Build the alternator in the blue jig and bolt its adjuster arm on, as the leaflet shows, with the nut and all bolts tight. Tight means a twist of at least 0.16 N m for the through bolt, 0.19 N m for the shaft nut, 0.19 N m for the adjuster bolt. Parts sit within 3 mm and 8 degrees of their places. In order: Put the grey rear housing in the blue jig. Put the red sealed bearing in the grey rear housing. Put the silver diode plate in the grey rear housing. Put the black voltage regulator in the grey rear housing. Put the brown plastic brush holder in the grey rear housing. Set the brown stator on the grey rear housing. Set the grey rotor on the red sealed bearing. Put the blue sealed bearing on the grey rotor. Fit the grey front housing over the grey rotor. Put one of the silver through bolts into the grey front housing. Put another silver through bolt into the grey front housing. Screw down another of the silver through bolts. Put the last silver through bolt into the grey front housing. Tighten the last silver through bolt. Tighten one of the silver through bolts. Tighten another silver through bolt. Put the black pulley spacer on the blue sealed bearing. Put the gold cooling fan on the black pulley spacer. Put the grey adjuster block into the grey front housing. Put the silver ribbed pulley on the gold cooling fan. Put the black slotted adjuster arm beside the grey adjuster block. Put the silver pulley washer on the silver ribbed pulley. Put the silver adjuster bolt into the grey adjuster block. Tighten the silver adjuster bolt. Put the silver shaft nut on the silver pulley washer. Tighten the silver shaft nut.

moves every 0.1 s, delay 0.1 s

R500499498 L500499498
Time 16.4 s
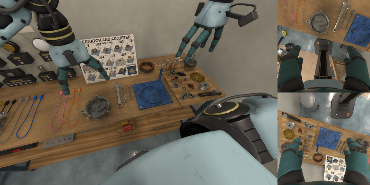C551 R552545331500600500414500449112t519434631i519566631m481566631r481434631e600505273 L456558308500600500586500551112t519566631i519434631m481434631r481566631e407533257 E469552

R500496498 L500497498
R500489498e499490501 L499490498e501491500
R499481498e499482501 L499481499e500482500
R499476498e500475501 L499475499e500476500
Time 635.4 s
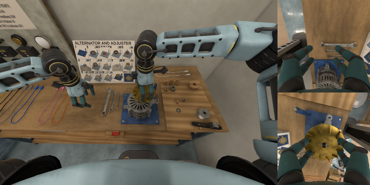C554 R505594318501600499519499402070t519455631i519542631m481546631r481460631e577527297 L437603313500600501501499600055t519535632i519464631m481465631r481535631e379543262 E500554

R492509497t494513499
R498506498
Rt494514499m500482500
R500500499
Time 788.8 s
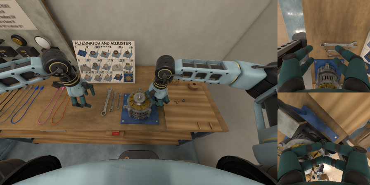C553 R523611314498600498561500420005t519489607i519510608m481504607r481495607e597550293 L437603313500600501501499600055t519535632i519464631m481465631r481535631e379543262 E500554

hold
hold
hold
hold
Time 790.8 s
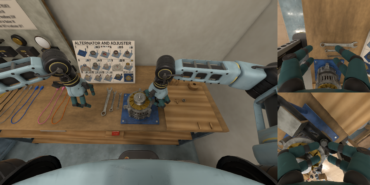C553 R523611314497600497574500432017t519484609i519517609m481516609r481484609e597550292 L437603313500600501501499600055t519535632i519464631m481465631r481535631e379543262 E500554

R513499495500426500500
R513500498500425500500
R513500501500425500500
R512500504500426500500e504498498
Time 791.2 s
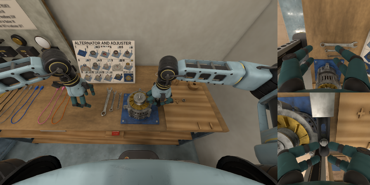C553 R527610312500600496600500508017t519484609i519517609m481516609r481484609e600550291 L437603313500600501501499600055t519535632i519464631m481465631r481535631e379543262 E500554

R510500506500433500500e502497498
R507501506500445500500e502498499
R504501504500462500500e500499500
R502500502
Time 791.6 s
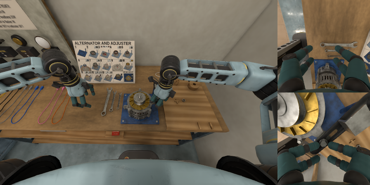C553 R530611314503600497566500575017t519484609i519517609m481516609r481484609e601549290 L437603313500600501501499600055t519535632i519464631m481465631r481535631e379543262 E500554

hold
hold
hold
hold
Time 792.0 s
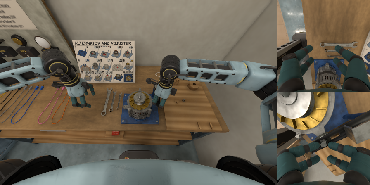C553 R531611315503600498552500586017t519484609i519517609m481516609r481484609e601549290 L437603313500600501501499600055t519535632i519464631m481465631r481535631e379543262 E500554

R501499499501499500500t500505500i500495500m500495500r500505500
hold
Rt500505500i500495500m500495500r500505500
Rt500499500i500495500m500495500r500505500
Rt500499500i500501500m500495500r500505500
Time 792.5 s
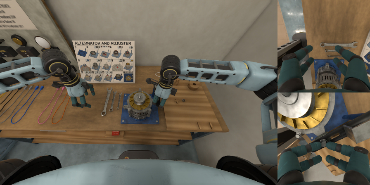C553 R531611315503600499551500586008t519488609i519513609m481512609r481488609e601549290 L437603313500600501501499600055t519535632i519464631m481465631r481535631e379543262 E500554

Ri500501500m500495500r500505500
Rm500495500r500505500
R500500498500502500500t500503498i500495497m500496497r500503497
R500500497500510500500
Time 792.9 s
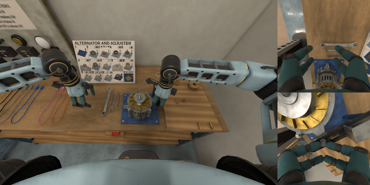C553 R531611315503600499551500586010t519487609i519513609m481507610r481493609e601549290 L437603313500600501501499600055t519535632i519464631m481465631r481535631e379543262 E500554

R499500496500523500500t500503498i500494497r500503497
R496501493500541501500i500496499
R494501492500557501500t500502500i500496499
R491501492500568501500i500496498m500497498r500503498
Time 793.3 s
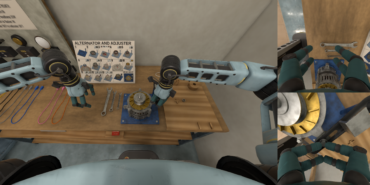C553 R530611314502600498574500567005t519489607i519510608m481506608r481494608e601549290 L437603313500600501501499600055t519535632i519464631m481465631r481535631e379543262 E500554

R489501494500573500500t500503499i500495497m500496497r500504497e494501505
R488502496499575500500i500494497m500495497e493500505
R487502499499575500500t500504498i500493496r500505497
R488501502499575501500
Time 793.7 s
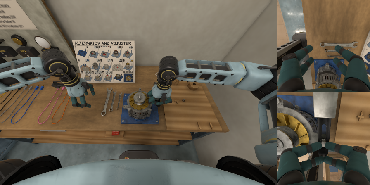C553 R526610313500600497600500492005t519489608i519510608m481506608r481494608e599550291 L437603313500600501501499600055t519535632i519464631m481465631r481535631e379543262 E500554

R489501504500573501500i500492495m500494496r500506496
R492501505500562501500
R494501505500547500500t500505497i500491494m500493495r500507495
R497501503500529500500
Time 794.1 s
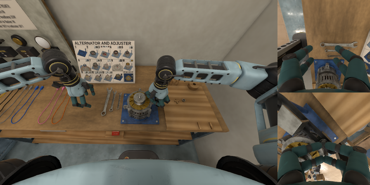C553 R523611314497600499566501425005t519489608i519510608m481505608r481494608e598550292 L437603313500600501501499600055t519535632i519464631m481465631r481535631e379543262 E500554

Rt500506496i500489493m500492494r500508494
hold
Rt500507496i500488492m500491493r500509493
hold
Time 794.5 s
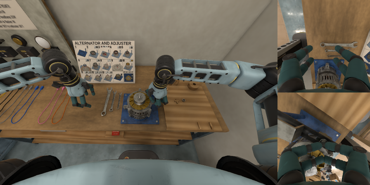C553 R522611315497600499551501414005t519489608i519510608m481505608r481494608e597551293 L437603313500600501501499600055t519535632i519464631m481465631r481535631e379543263 E500554

Rt500508495i500487491m500490492r500510492
Rt500504497i500493495m500495496r500505496
Rt500500499i500500499m500501500r500499500
Rt500498500i500502500m500502500r500498500
Rt500495500i500505500m500504500r500496500
Rt500493501i500507501m500509500r500492500
Rt500495501i500507502r500492501
R500500499t500499501i500504501m500507501
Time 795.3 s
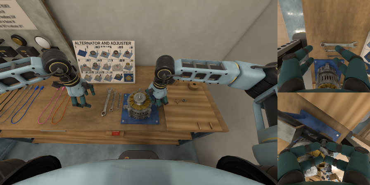C553 R522611315497600499551501414012t519485608i519514608m481509608r481490608e597551293 L437603313500600501501499600055t519535632i519464631m481465631r481535631e379543262 E500554

Ri500501501r500496501
hold
hold
R501499498500496500500
R502499497500488500500
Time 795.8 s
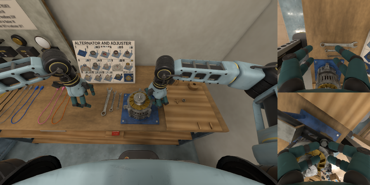C553 R522611315497600499551501414017t519484609i519517609m481516609r481484609e597551293 L437603313500600501501499600055t519535632i519464631m481465631r481535631e379543262 E500554

R503499495500474500500
R505499493500456500500
R508499492500442500500e505498497
R511499493500432500500e506497496
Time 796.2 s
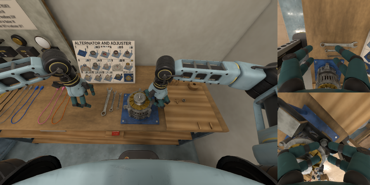C553 R523611314498600498571500429017t519484609i519517609m481516609r481484609e597551292 L437603313500600501501499600055t519535632i519464631m481465631r481535631e379543262 E500554

R512500496500429500500e507496496
R513500498500429499500
R511500500500437499500
R509500501500451500500
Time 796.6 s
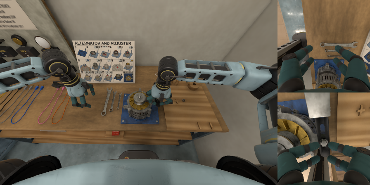C553 R526611313500600497600500500017t519484609i519517609m481516609r481484609e599550291 L437603313500600501501499600055t519535632i519464631m481465631r481535631e379543262 E500554

R505500501500468500500
R503500501500483500500
R501500500
hold
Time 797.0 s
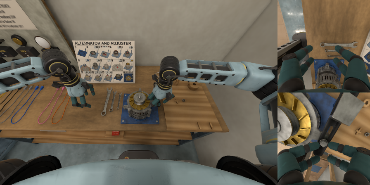C553 R529611313501600497590500543017t519484609i519517609m481516609r481484609e600550290 L437603313500600501501499600055t519535632i519464631m481465631r481535631e379543262 E500554

hold
hold
Rt500505500i500495500m500495500r500505500
hold
Rt500505500i500495500r500505500
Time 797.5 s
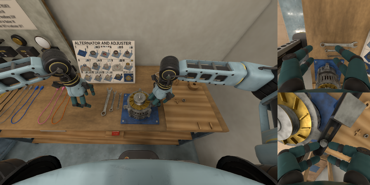C553 R529611313502600497589500545015t519485609i519516609m481516609r481484609e600550290 L437603313500600501501499600055t519535632i519464631m481465631r481535631e379543262 E500554

Rt500505500i500495500m500495500r500505500
Rt500499500i500499500m500495500r500505500
Rt500499500r500505500
Ri500500499m500495500r500505500
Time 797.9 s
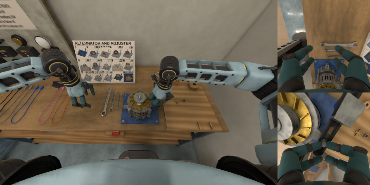C553 R529611313501600497589500545007t519489610i519512610m481509609r481490609e600550291 L437603313500600501501499600055t519535632i519464631m481465631r481535631e379543262 E500554

R501500498500501500500t500504498i500495497m500497498r500503498
R499500497500508500500
R498500497500518500500i500495497m500498497r500502497
R495501497499535500500i500496498
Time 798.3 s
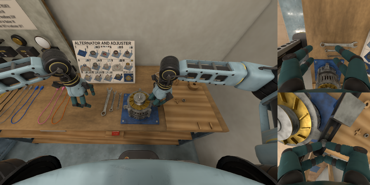C553 R528611313501600497590500543005t519490608i519511609m481507608r481493609e600550290 L437603313500600501501499600055t519535632i519464631m481465631r481535631e379543262 E500554

R492501497499552500500t500502499i500496498m500497498r500503498
R490501498500565500500t500503499i500495498e494499505
R489501500500571500500i500494497m500496497r500504497
R489501503500572500500t500503498
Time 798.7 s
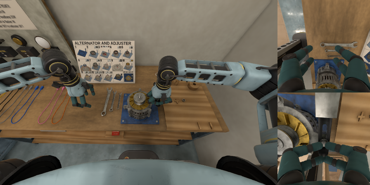C553 R526611313500600497600500494003t519491608i519510608m481506608r481494608e599550291 L437603313500600501501499600055t519535632i519464631m481465631r481535631e379543262 E500554

R491501504500569501500t500504498i500493496m500495497r500505497
R493501505500557501500
R496501504500542501500t500505497i500492495m500494496r500506496
R498501502499525500500
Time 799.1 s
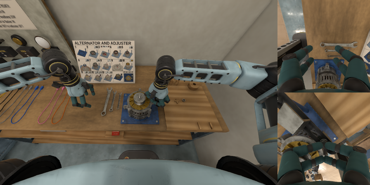C553 R523611314497600498568500427003t519491608i519510608m481506607r481494608e597550292 L437603313500600501501499600055t519535632i519464631m481465631r481535631e379543262 E500554

Rt500506496i500491494m500493495r500507495
hold
Ri500489493m500492494r500508494
hold
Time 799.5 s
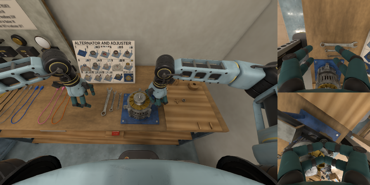C553 R522611315497600498551500414003t519491608i519510608m481505607r481494608e597550293 L437603313500600501501499600055t519535632i519464631m481465631r481535631e379543262 E500554

Rt500507495i500488492m500491493r500509493
Rt500504498i500494496m500495497r500505497
Rt500501500i500501500m500501500r500499500
Rt500498500i500502500m500502500r500498500
Rt500495500i500505500m500504500r500496500
Rt500492500i500508500m500508500r500492500
Rt500492501i500509501m500508501r500492501
Rt500497501i500503501m500507501r500493501
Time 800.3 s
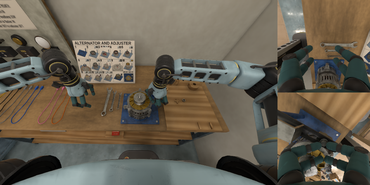C553 R522611315497600498551500414011t519487608i519514608m481509608r481491608e597551293 L437603313500600501501499600055t519535632i519464631m481465631r481535631e379543262 E500554

R501500499
hold
hold
R501499498501494500500
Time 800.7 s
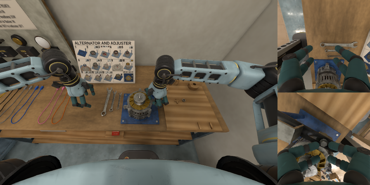C553 R522611315497600498551500414018t519483609i519517609m481516609r481484609e597551293 L437603313500600501501499600055t519535632i519464631m481465631r481535631e379543262 E500554

R502499496501483500500
R504499494500467500500
R506499493500449500500
R509499492500436500500
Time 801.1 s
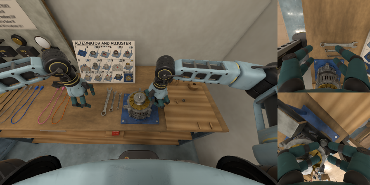C553 R523611314498600497575500434017t519483609i519517609m481516609r481484609e597551292 L437603313500600501501499600055t519535632i519464631m481465631r481535631e379543262 E500554

R511499494500429500500e506496497
R513499496500426500500
R513500499500425500500
R513500501500425500500
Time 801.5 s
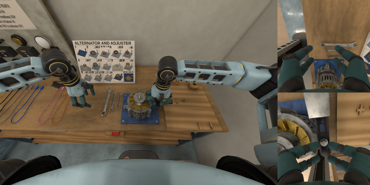C553 R526611312500600497600500499017t519483609i519517609m481516609r481484609e599550291 L437603313500600501501499600055t519535632i519464631m481465631r481535631e379543262 E500554

R512500504500425500500
R510500506500432500500
R507500506500444500500
R504501504500461500500
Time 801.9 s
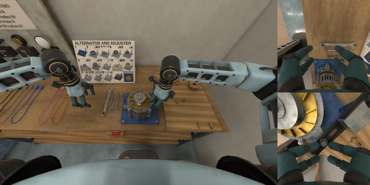C553 R530611314502600498569500572017t519483609i519517609m481516609r481484609e601550290 L437603313500600501501499600055t519535632i519464631m481465631r481535631e379543262 E500554

R502500502500478500500
hold
hold
hold
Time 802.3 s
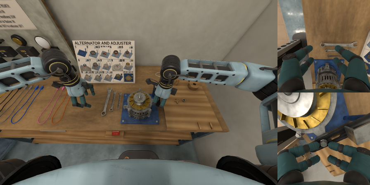C553 R531611315503600498548500588017t519483609i519517609m481516609r481484609e601550290 L437603313500600501501499600055t519535632i519464631m481465631r481535631e379543262 E500554

hold
R501500499t500505500i500495500m500495500r500505500
hold
Rt500505500i500495500r500505500
Rt500505500i500495500m500495500r500505500
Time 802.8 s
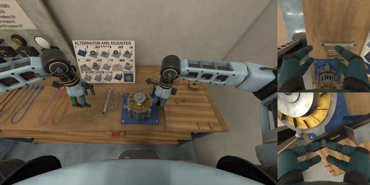C553 R531611315503600498548500588010t519487609i519513609m481513609r481487609e601550290 L437603313500600501501499600055t519535632i519464631m481465631r481535631e379543262 E500554

Rt500499500i500499500m500495500r500505500
Rm500495500r500505500
Rt500499499i500500499m500495500r500505500
R501500499500502500500t500504498i500495497m500497498r500503498
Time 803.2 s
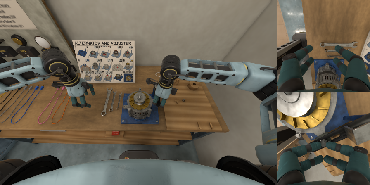C553 R531611315503600498548500588009t519487609i519513610m481508609r481492609e601550290 L437603313500600501501499600055t519535632i519464631m481465631r481535631e379543262 E500554

R500500497500512500500r500503497e499498501
R499500495500525500500m500498497
R496500493500543500500t500503499
R494501492500558500500
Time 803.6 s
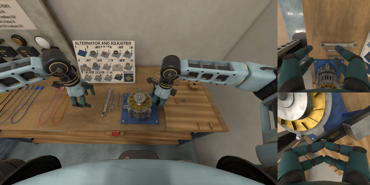C553 R530611314502600498562500579004t519490608i519510608m481507608r481494608e601550290 L437603313500600501501499600055t519535632i519464631m481465631r481535631e379543262 E500554

R491501493500568500500i500497499e495501504
R489502494500573500500e494500504
R488502497500575500500
R488501499500576500500
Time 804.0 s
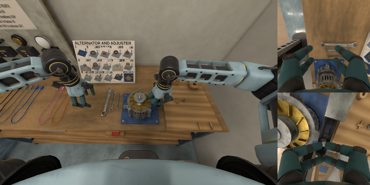C553 R527611313500600497599500515004t519490608i519510608m481507608r481494608e600550291 L437603313500600501501499600055t519535632i519464631m481465631r481535631e379543263 E500554

R488501502500576500500
R490501505500573500500
R492501505500563501500
R495501505500549501500
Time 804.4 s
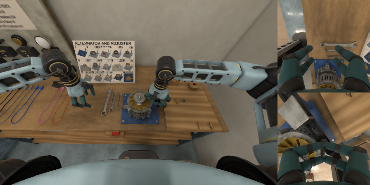C553 R523611314498600498577500436004t519490608i519510608m481507608r481494608e598551292 L437603313500600501501499600055t519535632i519464631m481465631r481535631e379543262 E500554

R498501503500531501500
hold
R500501500t500503498i500495498m500496498r500503498
hold
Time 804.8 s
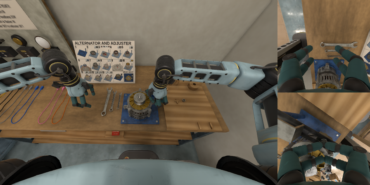C553 R523611315497600499551500414004t519490608i519510608m481507608r481494608e597551293 L437603313500600501501499600055t519535632i519464631m481465631r481535631e379543262 E500554

Rt500504498i500494497m500495497r500505497
hold
Rt500502498i500497498m500498498r500503498
Rt500499500i500500499m500501500r500499500
Rt500498500i500502500m500502500r500497500
Rt500495500i500505500m500504500r500495500
Rt500493501i500508501m500508500r500492500
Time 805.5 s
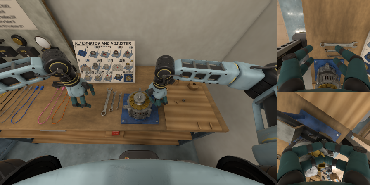C553 R522611315497600499550500413005t519490608i519510608m481507608r481493608e597551293 L437603313500600501501499600055t519535632i519464631m481465631r481535631e379543263 E500554

Rt500493501i500508502m500508501r500492501
Rt500497501i500503501
hold
Rt500501500
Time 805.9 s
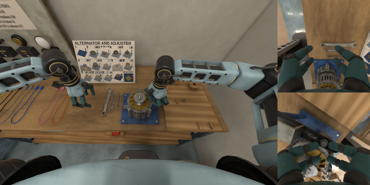C553 R522611315497600499550500413019t519482609i519518609m481515608r481485609e597551293 L437603313500600501501499600055t519535632i519464631m481465631r481535631e379543262 E500554

Ri500499500
R501500498500494500500m500501500
R502499496500483500500e500497500
R504499494500467500500e502495499
R506499493500449500500
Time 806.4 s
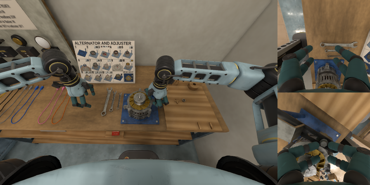C553 R523611314497600498559500419017t519483609i519517609m481516609r481484609e597551292 L437603313500600501501499600055t519535632i519464631m481465631r481535631e379543262 E500554

R509499493500436500500
R512499494500429500500
R513499496500426500500
R513500498500425499500
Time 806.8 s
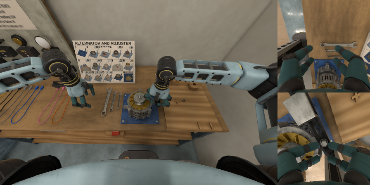C553 R525611313499600497594500467017t519483609i519517609m481516609r481484609e599550292 L437603313500600501501499600055t519535632i519464631m481465631r481535631e379543262 E500554

R513500501500425499500
R512500504500425500500e505498497
R510500506500432500500e502496498
R507500506500444500500
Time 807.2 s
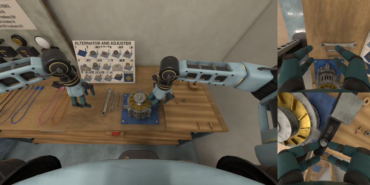C553 R529611313502600497587500550017t519483609i519517609m481516609r481484609e600550290 L437603313500600501501499600055t519535632i519464631m481465631r481535631e379543262 E500554

R504500504500461500500
R502500502500478500500
hold
hold
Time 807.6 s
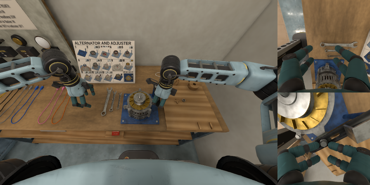C553 R531611315503600498551500586017t519483609i519517609m481516609r481484609e601549290 L437603313500600501501499600055t519535632i519464631m481465631r481535631e379543262 E500554

hold
hold
Rt500505500i500495500m500495500r500505500
hold
Rt500505500i500495500r500505500
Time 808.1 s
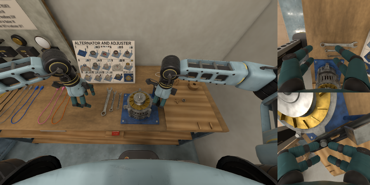C553 R531611315503600498548500588016t519484609i519516609m481516609r481484609e601549290 L437603313500600501501499600055t519535632i519464631m481465631r481535631e379543262 E500554

Rt500505500i500495500m500495500r500505500
Rt500499500i500501500m500495500r500505500
Rt500499500i500501500r500505500
Rm500495500r500505500
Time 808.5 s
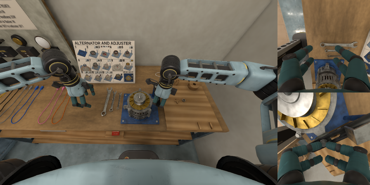C553 R531611315503600498548500588007t519489610i519512610m481510609r481491609e601549290 L437603313500600501501499600055t519535632i519464631m481465631r481535631e379543262 E500554

Rt500501499i500499499m500499500r500500499
Rt500504498i500495497m500497498r500503497
hold
R500500499500502500500
R500500498500511500500i500497499
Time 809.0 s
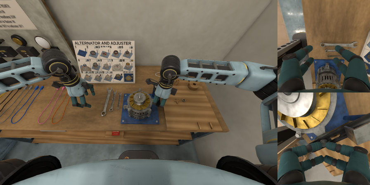C553 R531611315503600498548500588005t519489608i519511608m481507608r481494608e601549290 L437603313500600501501499600055t519535632i519464631m481465631r481535631e379543262 E500554

R499501496500524500500
R497501494500543500500i500497499m500497498
R494501492500559500500t500502499i500496499r500504498
R491501492500569500500
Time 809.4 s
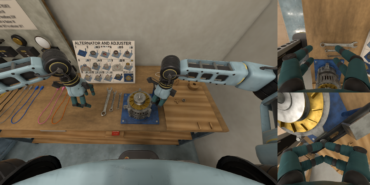C553 R530611314502600498567500574004t519490608i519510608m481507608r481494608e601550290 L437603313500600501501499600055t519535632i519464631m481465631r481535631e379543263 E500554

R489501494500573500500t500503499i500495498m500496497r500505497e495502504
R488501496500575500500e493500505
R488501499500575500500t500504498i500494497m500494496r500506496e493500505
R488501502500576500500i500493496e493501505
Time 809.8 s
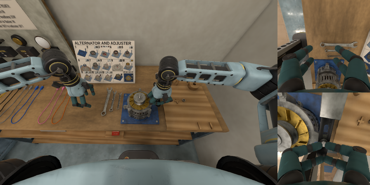C553 R527611313500600497600500504004t519490608i519510608m481506608r481495608e599550291 L437603313500600501501499600055t519535632i519464631m481465631r481535631e379543262 E500554

R489501504500574501500t500505497i500492495m500493495r500507495e494502504
R492501505500563501500
R495501505500549501500t500506496i500491494m500492494r500508494
R497501503500531500500
